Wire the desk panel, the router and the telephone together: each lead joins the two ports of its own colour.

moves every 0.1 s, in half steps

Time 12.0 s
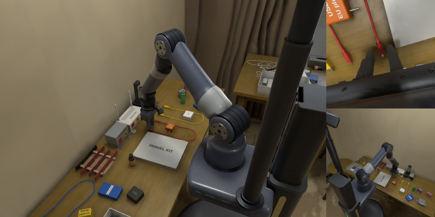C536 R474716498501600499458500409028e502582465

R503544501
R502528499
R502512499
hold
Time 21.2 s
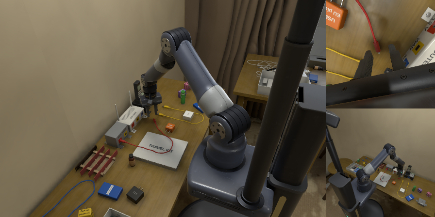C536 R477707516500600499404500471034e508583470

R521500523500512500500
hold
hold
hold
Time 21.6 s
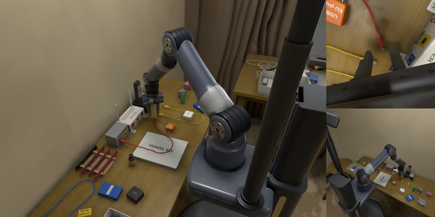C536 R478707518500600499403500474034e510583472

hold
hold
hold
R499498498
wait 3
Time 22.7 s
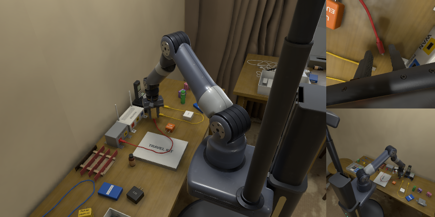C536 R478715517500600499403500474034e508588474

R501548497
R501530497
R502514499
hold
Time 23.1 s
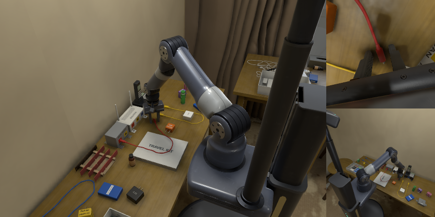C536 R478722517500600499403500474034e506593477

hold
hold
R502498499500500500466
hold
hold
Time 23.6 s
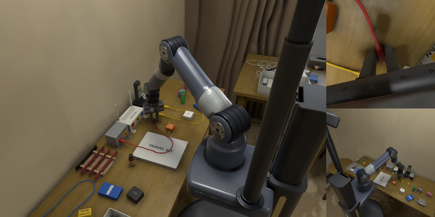C536 R478721517500600499403500474016e506593477

hold
hold
hold
R499490498500492500500
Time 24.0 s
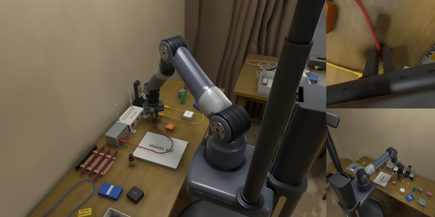C536 R478721517500600499404500474012e506593477

R496478497500480500500
R485466488503466501500
R466460472503450501500
R451466456500442500500
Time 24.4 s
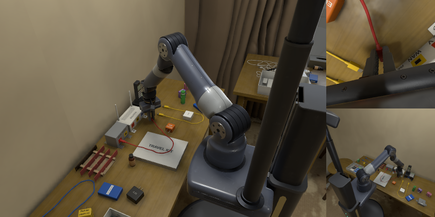C536 R474715515499600501413500451012e505588473

R442482442500440500500
R441496440501440502500
R444506448501440502500
R456510462501450502500
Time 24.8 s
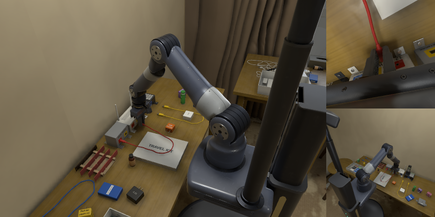C536 R461713503499600501444500417012e498587465

R469510475501468502500
R485506488498484501500
R495500494
R502498499501500502500
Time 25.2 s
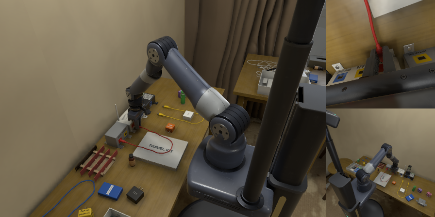C536 R456715499498600500458499409012e495588464

hold
hold
R500498500
R496498502501500502500
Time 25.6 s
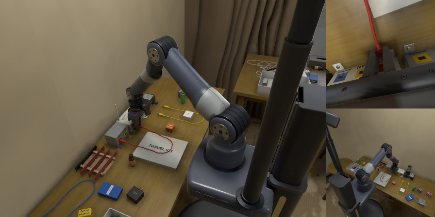C536 R456715499497600501458499409012e495588464

R491498505503500505500
R488498506503500505500
R488498506502500504500
R487498505502500504500
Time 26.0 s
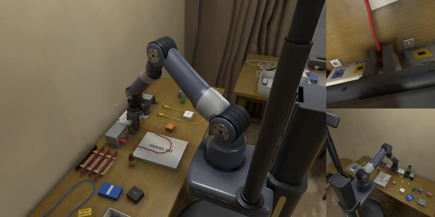C536 R454715501495600502458500409012e495589464

R485498505
R481498507502500504500
R479498508
R483498506
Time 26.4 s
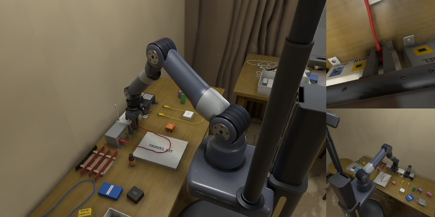C536 R452715501495600502458500409012e494590464

hold
R485498505
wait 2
R496498500
R505498497501500502500
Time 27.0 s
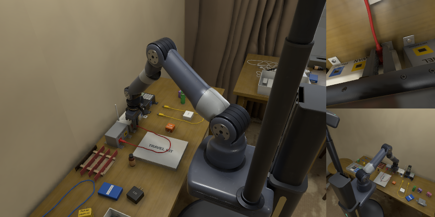C536 R452715501495600502458500409012e494590464

R506498495
hold
hold
R502498499500500500500
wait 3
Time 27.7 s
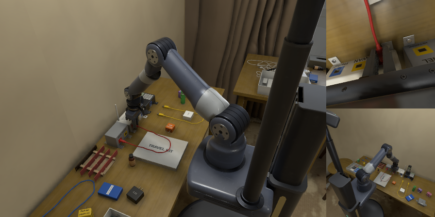C536 R452715501494600503458500409012e494589464

R502498499
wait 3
R502498499500500500523
hold
hold
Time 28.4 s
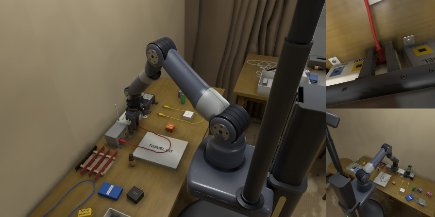C536 R452715501495600503458500409021e494590464

hold
hold
hold
R504494498499500498500
R511480499495500494500
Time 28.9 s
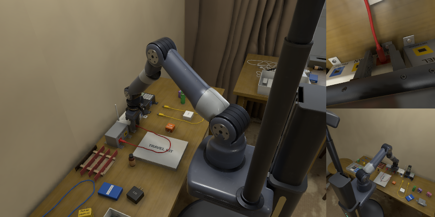C536 R453715501495600502458500409035e494589464

R521464503495498489500
R540458522496498493500
R556460544
R570478559499498498500
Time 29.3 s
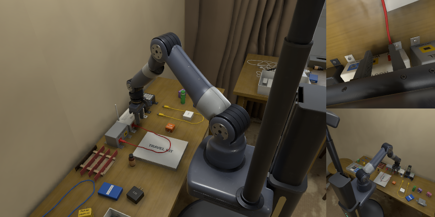C536 R459708505500600499458499409035e500585465

R578494566
R581500571500498500500
R578500570
R573502564
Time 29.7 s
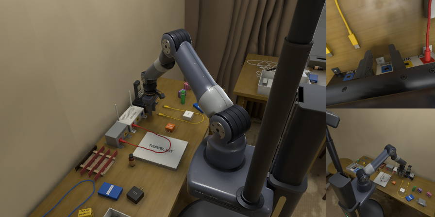C536 R478706522500600499460499408035e510585474

R563500553502498499500
R544500538
R528498524
R514498511500500500500
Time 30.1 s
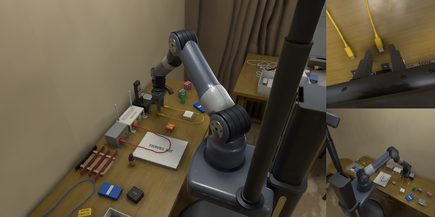C536 R488707531500600499461499408035e516587479

hold
hold
R501502497
R502516499
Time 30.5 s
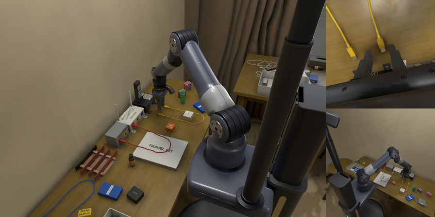C536 R489707531500600499461499408035e516587479

R502534499
R500548500
R499556498
R502548499
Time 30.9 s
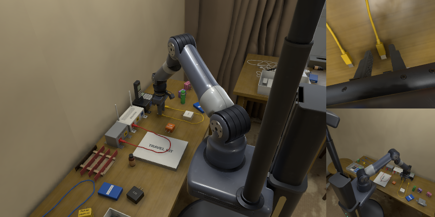C536 R489715531500600499461499408035e514594482

R502530499
R502514499
hold
hold
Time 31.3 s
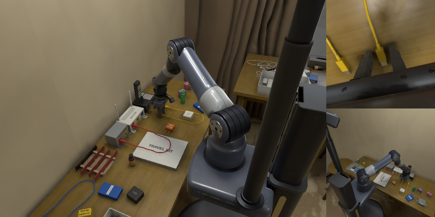C536 R489721531500600499461499408035e513597484

hold
R501498497500500500465
hold
hold
hold
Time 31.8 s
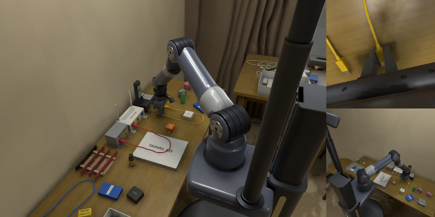C536 R489721531500600499461499408015e513596484

hold
hold
R502488499
R503470501
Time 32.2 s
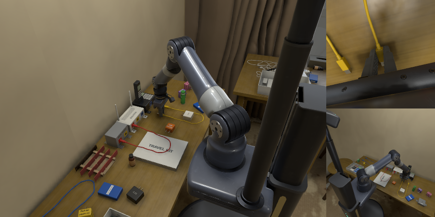C536 R489720531500600499461499408014e513596483

R506444504
R512418510
R518400513
R520394517
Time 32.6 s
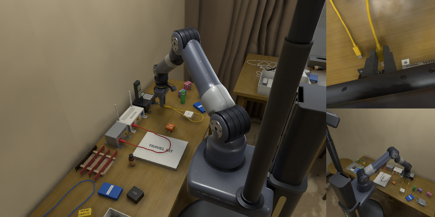C536 R492701534500600499461499408014e518586479

R522394516
R522394516500502500500
R522394516
R521394519
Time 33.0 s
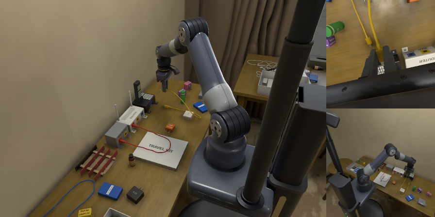C536 R496678538500600499460499408014e524575473

R521394519
R522394516
R516400510
R507412501
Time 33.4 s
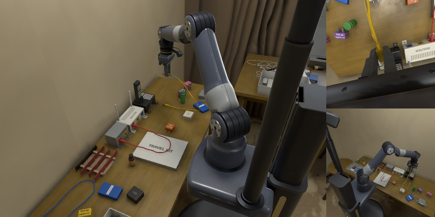C536 R500655541500600499460499408014e529568468

R491436487
R475470468
R460506453500502500500
R449538443
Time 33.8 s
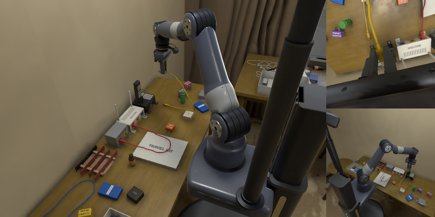C536 R493652533500600499459499409014e528564462

R443558437
R442566435
R445568436
R446568438
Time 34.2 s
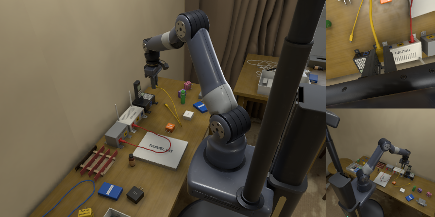C536 R480667519500600499459499409014e522564459

R446570438
R446568438
R447570435500502500500
R450568438
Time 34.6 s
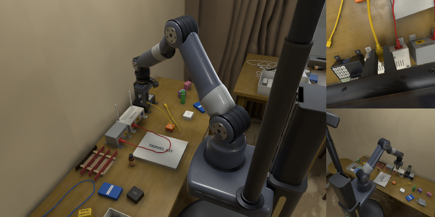C536 R468682506501600499458500409014e512568457

R454572436
R457574437
R458572436
R460574435
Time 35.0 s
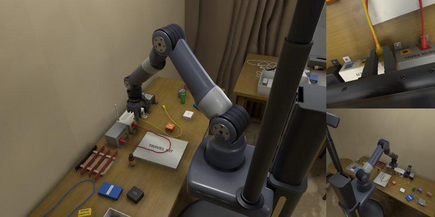C536 R458699491501600500458500409014e501575456

R462574439
R466568446
R472554463
R478538484
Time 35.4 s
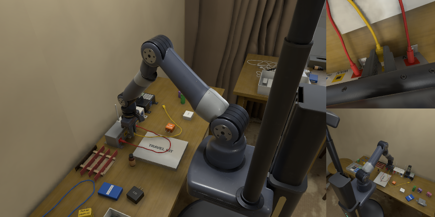C536 R451713481501600500458500409014e491584454

R486522498
R496508500
hold
hold
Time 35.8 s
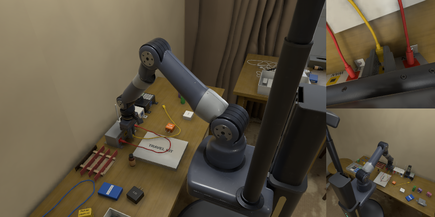C536 R449715481501600499458500409014e489586454

hold
hold
hold
R503498501
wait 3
R495498503502500504500
R488498506503500505500
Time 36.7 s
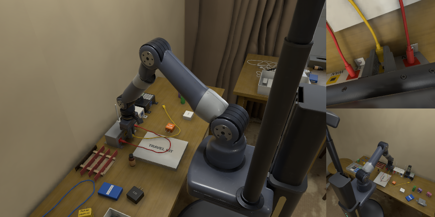C536 R449715482499600500458500409014e489586454

R486498507501500506500
R488500506
R484500508502500504500
R479498511
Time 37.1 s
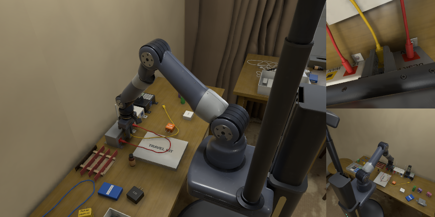C536 R446715483497600501458499409014e488587454

R479498511
R477498512503500505500
hold
hold
R482498509
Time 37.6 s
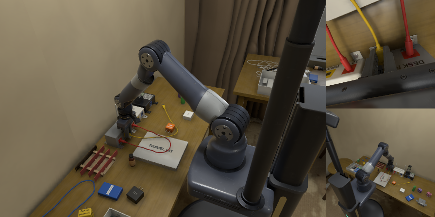C536 R445715484498600500458499409014e488589455

R480498510
hold
hold
R493498504503500505500
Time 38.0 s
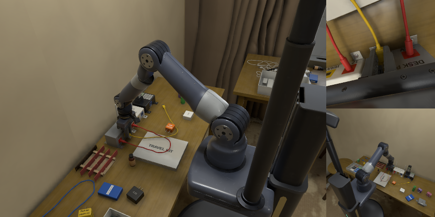C536 R445715484498600500458499409014e488589455

R505498497501500502500
R507498496
hold
hold
R502498499
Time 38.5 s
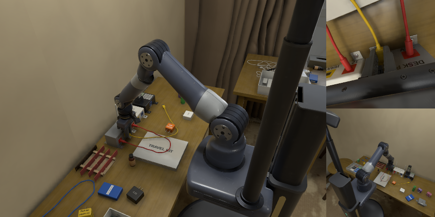C536 R445715484497600501458499409014e488588455

hold
hold
hold
R502498499
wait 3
R502498499500500500520
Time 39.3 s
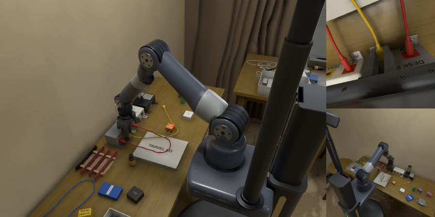C536 R445715484497600500458499409014e488588455

hold
hold
hold
hold
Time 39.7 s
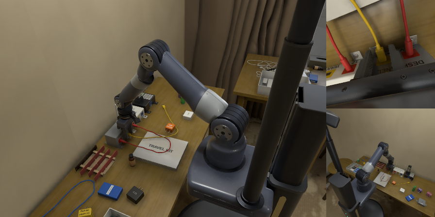C536 R445715484498600500458499409034e488588454

R507488501499500498500
R512472501497500495500
R524460517497506495500
R540458543499514498500
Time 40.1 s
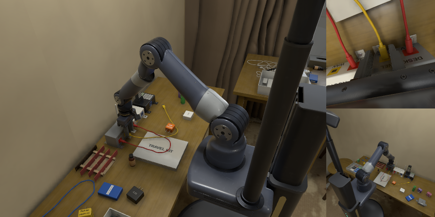C536 R447710485500600499456499410034e490585455

R552468568500524500500
R559486580500530500500
R560496586500532500500
R560500586502534499500
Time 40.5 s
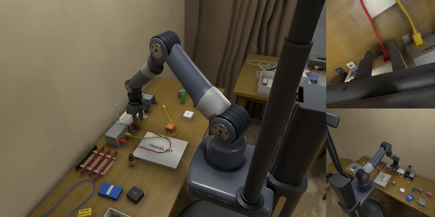C536 R459706502500600499438499421034e499583463

R560500586502534499500
R560500588500534500500
R562502587500534500500
R562500587502532499500
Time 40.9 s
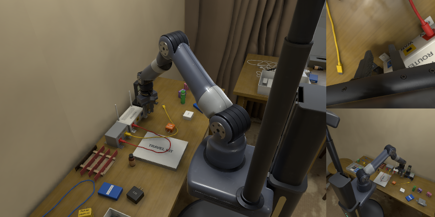C536 R472706522500600499420499440034e507587474

R561500586502532499500
R560500586500534500500
R557500581500534500500
R551498575502532499500
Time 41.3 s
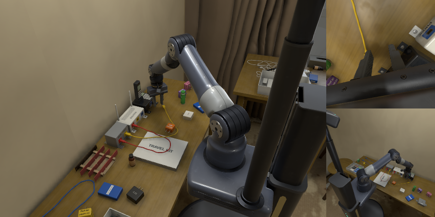C536 R486707541500600498407499462034e515594483

R541498558502524499500
R529500539500514500500
R515500521
hold
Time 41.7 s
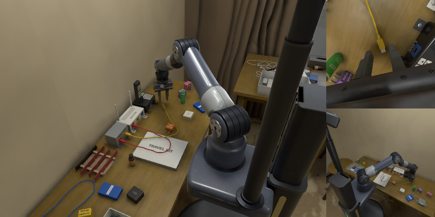C536 R492707551500600498403500474034e519599488

hold
hold
hold
hold
R498498496
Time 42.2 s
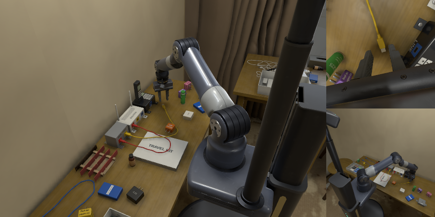C536 R492707551500600499403500474034e519599488

hold
hold
R502500499
R502514499
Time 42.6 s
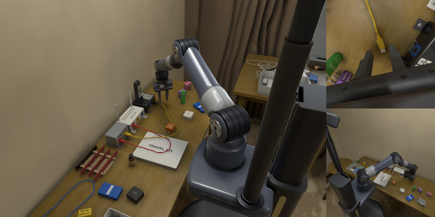C536 R492707551500600499403500474034e519598488

R501532497
R501548497
R501556497
R501548497502502499500
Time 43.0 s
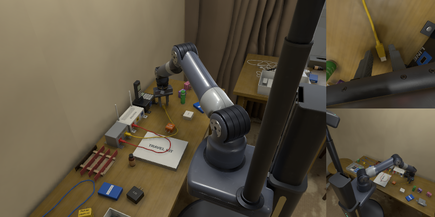C536 R492717550500600499403500474034e518605490

R501530497
R500512500
hold
hold
hold
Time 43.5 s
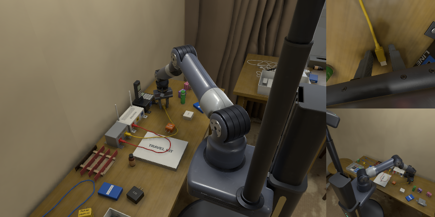C536 R492721550501600499403500475034e517608491

R501498497500498500466
hold
hold
hold
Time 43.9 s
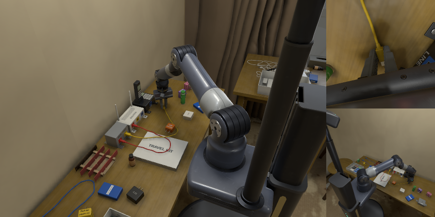C536 R492721550501600499403500474015e517608491

hold
hold
R501490497500498500500
R503474496500492500500
R503454485500482500500
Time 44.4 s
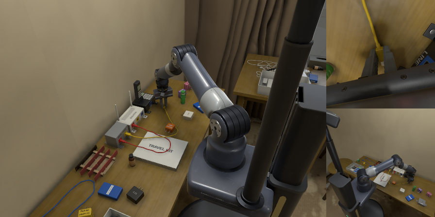C536 R492719550501600499404500471014e517606490

R506438463500472500500
R506428445500468500500
R505426435498466501500
R494434431498468501500
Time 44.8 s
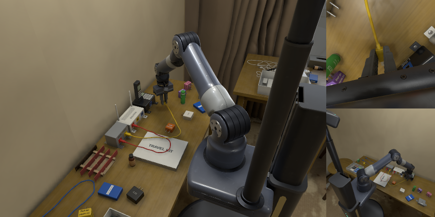C536 R493704540500600500414500450014e519589482

R476446427500468500500
R454464427500466500500
R437484433497466499500
R425500440497466499500
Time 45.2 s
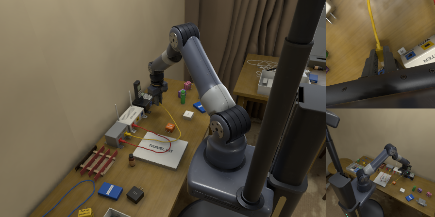C536 R484696525501600499429500430014e515579472

R419512442500468500500
R430526450501468502500
R443540457498468501500
R460552469498472501500
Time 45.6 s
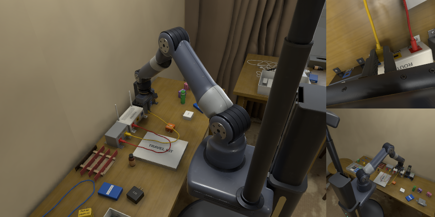C536 R468702514501600499449500414014e505582468

R476562479501480502500
R487556491501488502500
R488538499
R492520502
